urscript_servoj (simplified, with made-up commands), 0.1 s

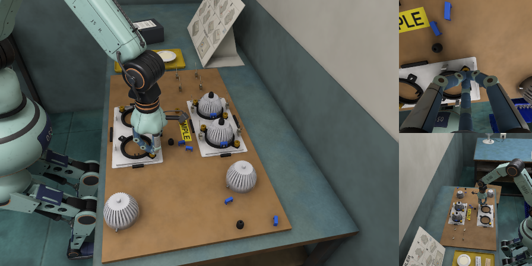R joints 31 25 106 8 41 94, 388 -245 51, 0 0 -100, -66 -75 0, 0, tips 0 -5 147, 6 4 147, -5 4 146. Torso joints 206. Base. Camera 377 -807 637, 19 70 -69, 98 -22 4
servoj([0.5403, 0.4299, 1.8507, 0.1408, 0.7152, 1.6478])
rq_move(255)
set_thumb([0.000, -0.005, 0.147])
set_index([0.006, 0.004, 0.147])
set_middle([-0.005, 0.004, 0.146])
set_torso([0.206])
set_base([0.000, 0.000, 0.0000])

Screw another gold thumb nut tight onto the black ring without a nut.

servoj([0.5395, 0.4289, 1.8520, 0.1378, 0.7140, 1.1361])
rq_move(241)
set_thumb([0.000, 0.007, 0.141])
set_index([-0.009, -0.005, 0.138])
set_middle([0.009, -0.005, 0.137])
